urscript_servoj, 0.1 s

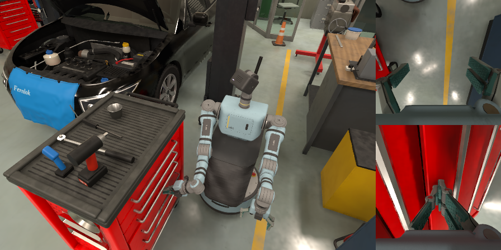R joints 57 -13 36 -62 -98 4, 539 -291 600, 4 -82 -57, 0 57 -82, 0. L joints 70 0 45 0 -115 0, 553 213 653, 0 0 -100, 0 100 0, 120. Torso joints 13. Camera 1159 96 1707, -71 -29 -64, -39 92 1
servoj([0.9893, -0.2188, 0.6218, -1.0795, -1.7071, 0.0630]) # right
rq_move(255) # right
servoj([1.2201, 0.0009, 0.7908, -0.0005, -2.0120, -0.0017]) # left
rq_move(0) # left
set_torso([0.013])

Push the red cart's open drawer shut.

servoj([0.9922, -0.2099, 0.6007, -1.0865, -1.6931, 0.0745]) # right
servoj([1.2211, 0.0003, 0.7883, -0.0012, -2.0111, -0.0014]) # left
